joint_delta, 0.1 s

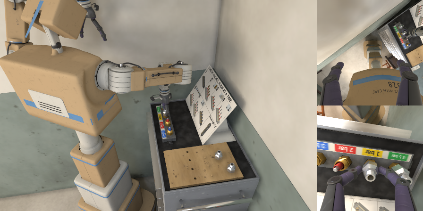R joints 73 38 -97 89 -72 -13 102, 377 -295 61, 0 0 -100, 79 61 0, 37, tips 0 -27 145, 0 27 147. L joints 167 -5 -126 86 -45 79 -81, 295 61 535, 0 0 -100, 0 -100 0, 126, tips 0 75 146, 0 -74 147. Torso joints 754. Base. Camera -552 -729 941, 69 36 -63, 42 -91 -6

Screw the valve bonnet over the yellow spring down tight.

R500500500498500500501512t500494500i500505499 L499499499499500500500500 B500500500
